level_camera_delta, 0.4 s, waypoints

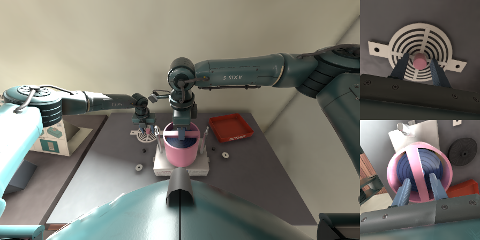R 6 336 270, 1 100 -1, 1 1 100, 41. L -182 537 433, 0 100 0, 100 0 0, 46. Base. Head 0 46. Camera 557, 0 72 70, 100 0 0

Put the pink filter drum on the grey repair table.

R500508500 L500500500500500500500 B500500500
